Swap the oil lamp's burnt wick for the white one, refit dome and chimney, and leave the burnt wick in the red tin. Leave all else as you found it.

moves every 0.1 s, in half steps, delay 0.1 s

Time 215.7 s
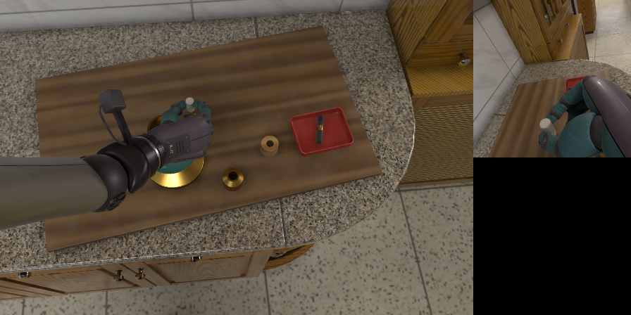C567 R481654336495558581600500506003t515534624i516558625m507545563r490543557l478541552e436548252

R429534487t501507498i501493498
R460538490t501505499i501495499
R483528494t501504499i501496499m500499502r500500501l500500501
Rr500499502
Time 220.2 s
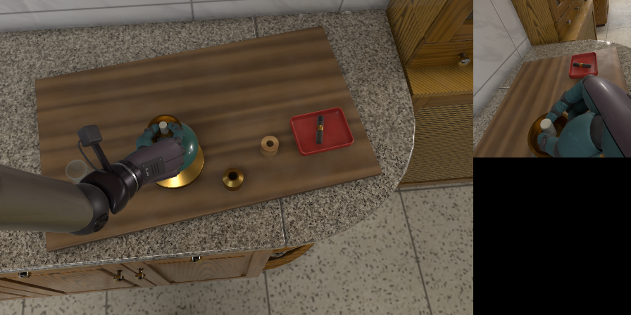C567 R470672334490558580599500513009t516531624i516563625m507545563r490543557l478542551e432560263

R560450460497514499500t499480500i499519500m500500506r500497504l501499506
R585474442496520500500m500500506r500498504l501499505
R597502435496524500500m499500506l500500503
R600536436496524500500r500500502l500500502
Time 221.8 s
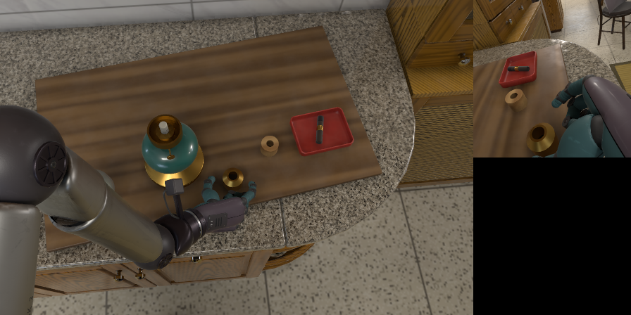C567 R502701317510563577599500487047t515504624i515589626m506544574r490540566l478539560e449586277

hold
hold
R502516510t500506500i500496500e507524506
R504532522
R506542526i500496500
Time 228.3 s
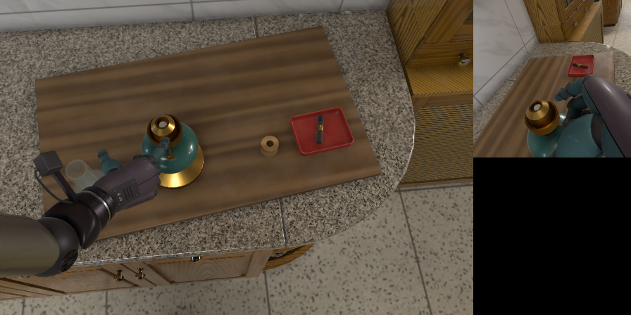C567 R458662317481561577597500524067t515491624i515602625m506544573r490541564l478540557e430547251

R421566404505478502500r500500502l500500501
R425588421505480502500r500499501
R434604439504484500500r500499501e465636599
R447608462503488501500l501499501e471638586
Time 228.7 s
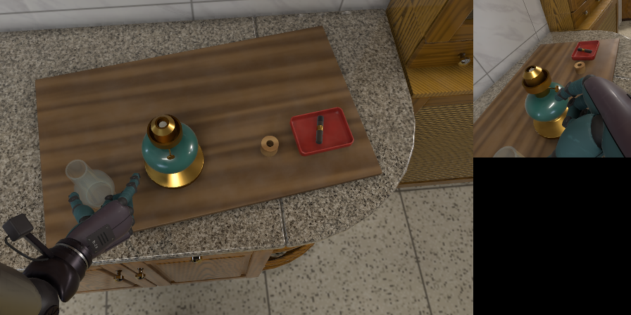C567 R446671302472559576594500535067t515491624i515602625m506544574r490541566l478540559e425558261

R461602481e480624565
R476584492e489594545
R484564498500498500500
R491538499
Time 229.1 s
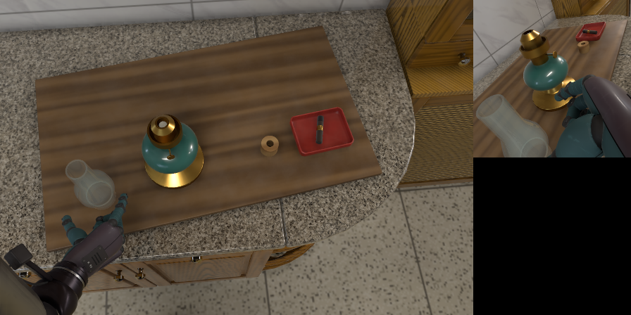C567 R438687298467558575592500540067t515491624i515602625m506544574r490540566l479539560e420579273

R496520500
hold
hold
hold
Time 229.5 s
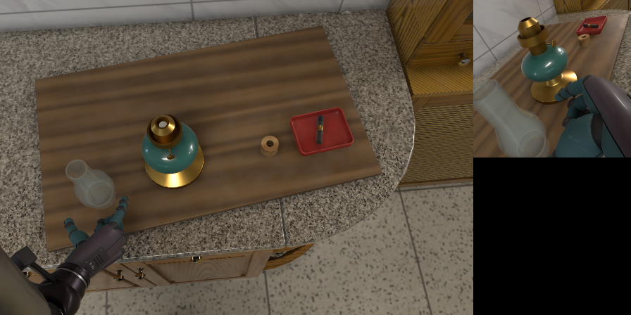C567 R437692298467558575591500540067t515491624i515602625m506544574r490540566l479539560e419584275

hold
hold
R497502497
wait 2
Ri501501500m500500501
Rt500499500i502502500m500501512r500499505l500500501
Rt500498500i504502500m499511533r499501524l501498514
Rt500497499i505502500m498541547r496528550l499510538
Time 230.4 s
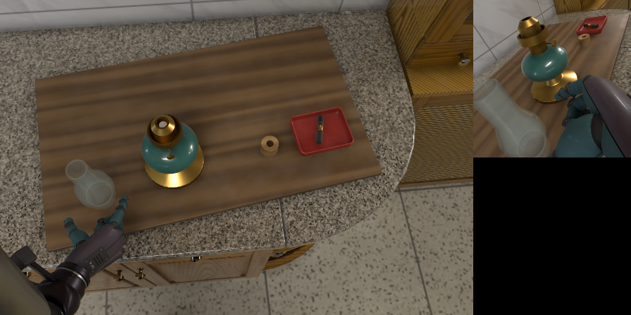C567 R437692299467558575591500540068t515491624i515603624m506544577r490540567l479539560e419584275

Ri504502500m498554539r496561549l495541547
Rm499546519r498560531l491561531
Rm500525503r500543507l494553507
Rm500514499r501515498l498527495
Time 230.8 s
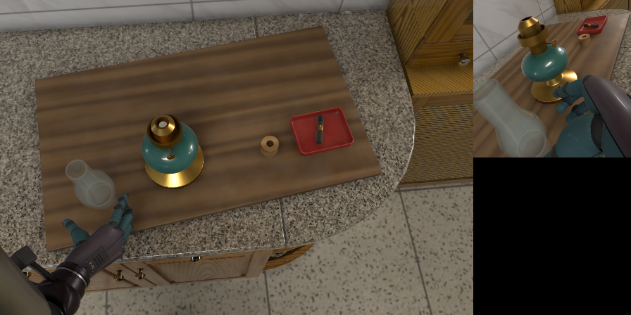C567 R437692299467558575591500540096t515488623i520605624m504593626r486589623l475573610e419584275

Rr501508498l500511495
Rm500505500l500506497
Rl500504498
hold
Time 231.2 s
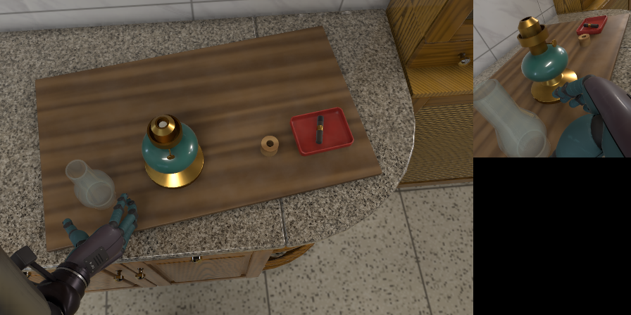C567 R437692299467558575591500540096t515488623i520604625m504606625r488606621l472601604e419584275

R497504499t500508502i501495501m500495500r500494500l500496502
R492510512l500496502
R487516527i500496500r500494500
R480522542i500501499m500495500r500496500
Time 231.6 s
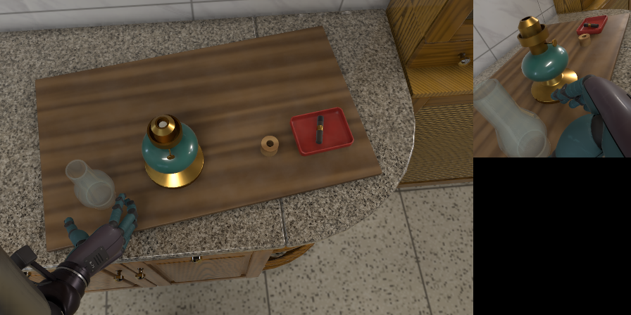C567 R437692299467558575591500540092t515493624i521598627m504603625r488602621l472600604e419584275

R475526548i500504498l500501500e504502500
R474530550i500504498
R477530547t500502500i500507498m500501500l500498501
R481526539t500508501i500504499m500499500
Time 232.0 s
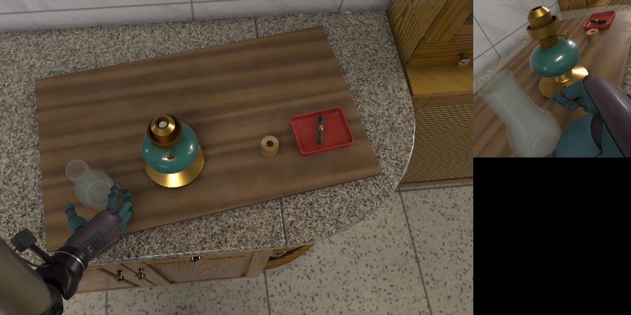C567 R434696307467558575591500541086t515496625i521595627m504598625r488599621l472601604e418585275

R484520530t500499499i500504498
R487512518m500499500
Rt500495499
hold
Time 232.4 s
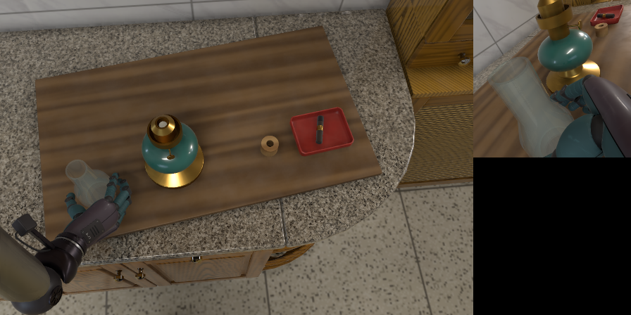C567 R431699313467558575591500540084t515498625i521596627m504598625r488599621l472598606e417587276

R499502496
Rt500501500i501507498l500504498
Rt501508501i500505499m500498500
Rt500507500i500502498m500493500r499492500l500498501
Rt500512500i500495499m500488500r499487500l500494503
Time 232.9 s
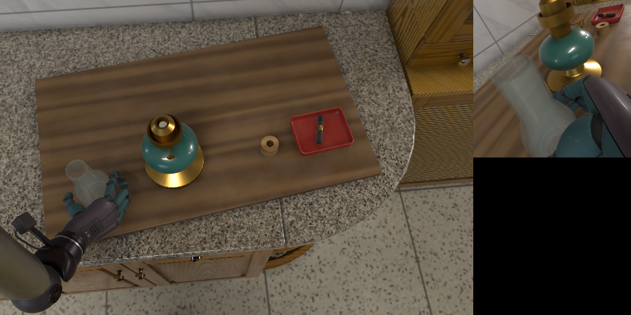C567 R431699313467558575591500540085t515497624i521598627m504598625r488599621l472601604e417587276

Rt500510500i500492499m500488500r500487500
Rt500502500i500491499m500488500r500487500l501493503
Rt500497500i500490500m500501500r500499500l501491503
Ri500489500l500490502
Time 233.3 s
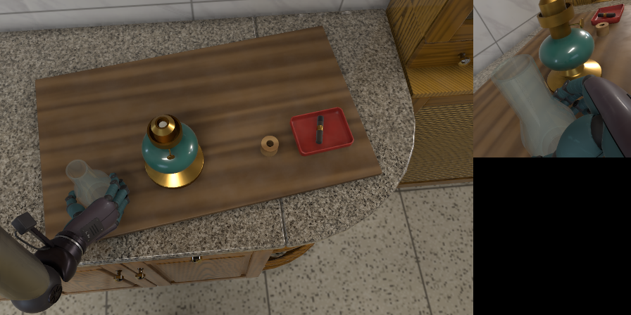C567 R431699313467558575591500540071t515504624i521590625m504589626r487586621l472595607e417587276

Rt500506500i500499500m500499499r501500500l500493501
Rt501516500i500497500m500495499
Rt501525499i500494500m500492499r500497500
Rt501524499i500490500m500493500r500497500
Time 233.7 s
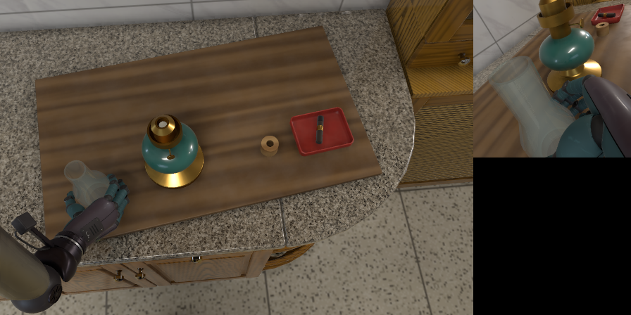C567 R431699313467558575591500540070t515502624i521587625m504588625r488585621l472584609e417587276

R499496496t500524499i500488500m500491500r500496500l500499500
R499480496i500487499m500491499
R499456498l500499500e516452485
R501422497e523416470
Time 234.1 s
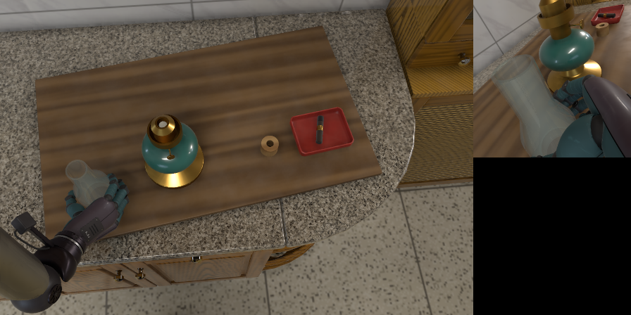C567 R431699313467558575591500540068t516504624i521586625m504587625r487585621l472584609e417586275

R506394500e528386451
R512374504500504500500e531366430
R520366507e536364416
R530366512502508499500e542368407
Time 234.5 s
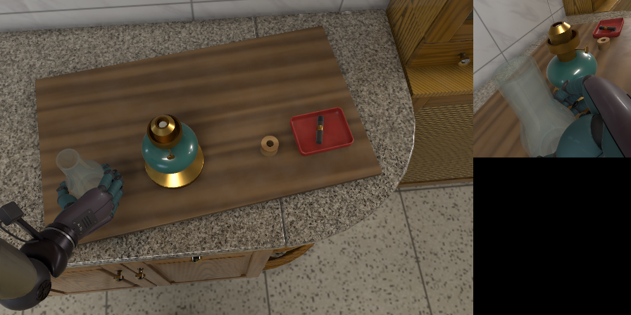C567 R432684314468558575592500540068t516504624i521586625m504587625r487585622l472583609e419570268

R541370519500510500500
R555376526501514502500
R567384535501516502500
R578398543502518499500
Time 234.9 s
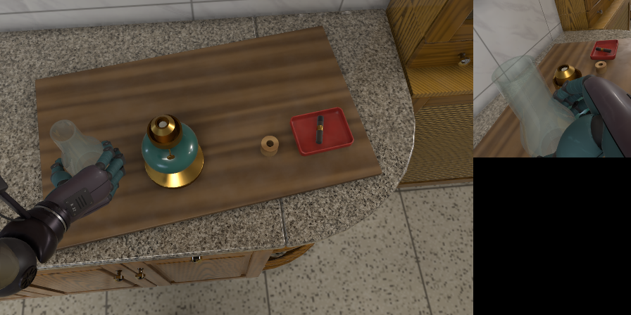C567 R439663317472558576594500535068t516504624i521586625m504587625r487585622l472583609e425548252

R591414549502520499500
R602436555502524499500
R606458558500524500500
R600488554500524500500
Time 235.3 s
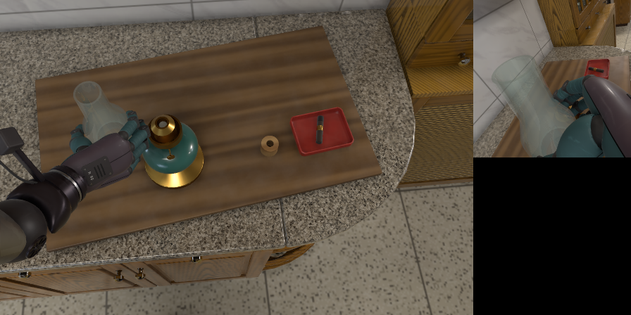C567 R453648325480557579597500525068t516504624i521586625m504587625r487585622l472583609e431539240

R583512543500520500500
R556530528
R530534512
R511526502
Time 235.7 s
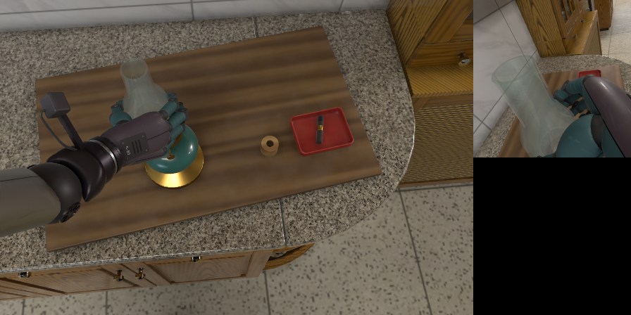C567 R468648334488558581599500514068t516504624i521586625m504587625r487585622l472583609e433542244

hold
hold
hold
R500502496t499524499i499489500
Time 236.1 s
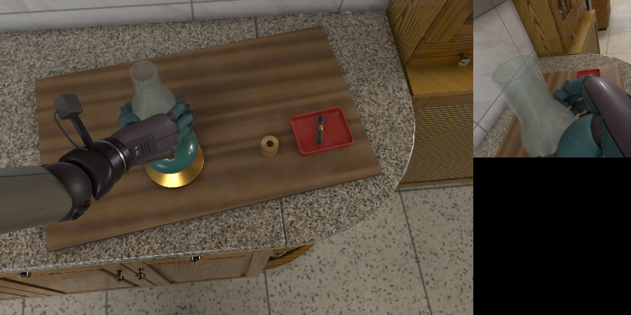C567 R469651334489558581599500513068t516504624i521586625m504587625r487585622l472583609e433544247

R501510497499502498500
R502518499497502497500e504526533
R503526501e503530537
R503530501497500497500
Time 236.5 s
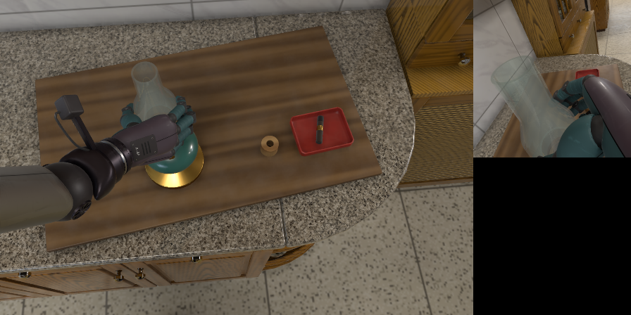C567 R470652335490558581599499512068t515504624i520586625m504587625r487585622l472583609e433545248

R502530499
R501526497
R499516496
hold
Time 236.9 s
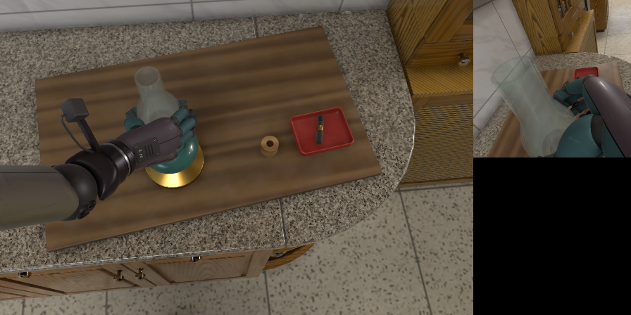C567 R470657335491560580599499512068t515504624i520586625m504587625r487585622l472583609e434548252

hold
hold
R499506496
R497510497
R497512497
